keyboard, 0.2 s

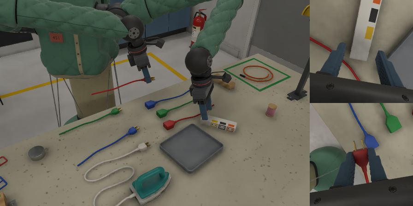R -28 535 844, 25 97 5, 21 0 -98, 23. L 193 611 727, 24 97 -10, -39 0 -92, 52. Camera 1462, 0 62 79, 100 0 0

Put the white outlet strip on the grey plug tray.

R> d1 x23 L> d1 w1
